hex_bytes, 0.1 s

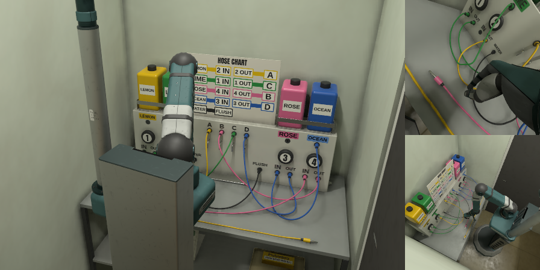R -71 972 1398, 3 99 -10, 0 10 99, 0, tips 15 38 124, 16 56 126, 6 44 74. Base. Camera 1072, 0 45 89, 100 -1 0

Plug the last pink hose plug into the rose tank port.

8958058757CE87F843FFF800800800800800800800800800800800800
